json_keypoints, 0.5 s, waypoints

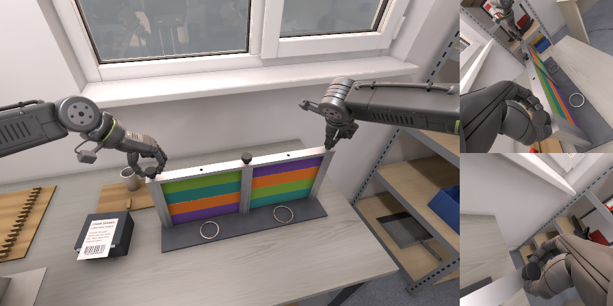R 632 -300 263, 0 0 -100, 69 -73 0, 24, tips 11 21 104, 20 58 105, 5 57 105, -8 34 48, -18 34 44. L 527 189 264, 0 1 -100, -35 94 1, 25, tips 16 -21 105, 20 -57 105, 6 -58 105, -8 -35 48, -18 -34 43. Base. Head -1 41. Camera 137 -2 665, 75 -1 -66, -2 -100 0
{"right": {"points": [632.3, -300.7, 383.2, 617.2, -284.0, 263.3, 647.8, -316.2, 263.2], "thumb": [10.6, 20.6, 104.5], "index": [20.2, 58.4, 105.0], "middle": [5.2, 57.0, 105.4], "ring": [-8.1, 34.4, 47.6], "little": [-18.3, 34.3, 43.6]}, "left": {"points": [527.3, 188.3, 384.1, 519.4, 210.1, 264.3, 535.0, 168.4, 263.9], "thumb": [16.0, -20.7, 104.6], "index": [20.1, -57.5, 105.0], "middle": [5.9, -58.3, 105.1], "ring": [-8.1, -34.5, 47.8], "little": [-18.2, -34.4, 43.3]}, "base": [0.0, 0.0, 0.000], "head": [-0.018, 0.722]}

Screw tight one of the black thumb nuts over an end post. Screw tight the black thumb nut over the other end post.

{"right": {"points": [633.8, -298.9, 383.6, 608.1, -304.9, 263.7, 658.4, -293.2, 263.5], "thumb": [10.3, 17.0, 104.0], "index": [20.7, 60.3, 105.0], "middle": [5.2, 60.2, 105.4], "ring": [-8.3, 34.0, 48.5], "little": [-17.7, 33.9, 43.9]}, "left": {"points": [527.8, 188.4, 383.5, 502.5, 193.1, 263.6, 553.0, 184.7, 263.5], "thumb": [15.4, -17.9, 104.6], "index": [19.1, -60.6, 105.2], "middle": [5.7, -61.6, 105.0], "ring": [-8.2, -34.1, 48.1], "little": [-17.6, -33.7, 43.9]}, "base": [0.0, -0.1, -0.001], "head": [-0.021, 0.722]}
